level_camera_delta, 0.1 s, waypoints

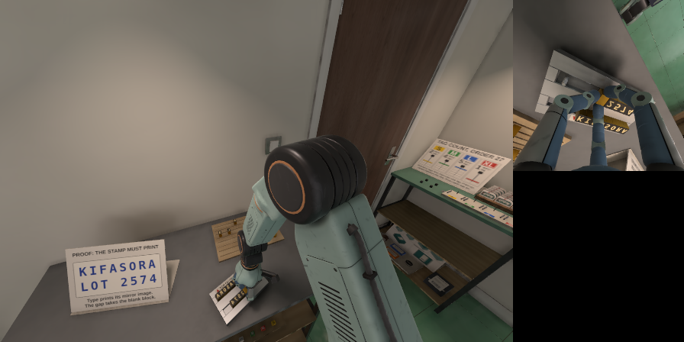R -33 689 307, -8 99 -6, -74 -10 -66, 13, tips 0 -6 145, 16 9 146, -16 9 146. Base. Camera 726, 0 52 85, 100 0 0

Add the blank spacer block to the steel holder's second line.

R500500500500500500506t500496500i504501500m497501500 B500500500
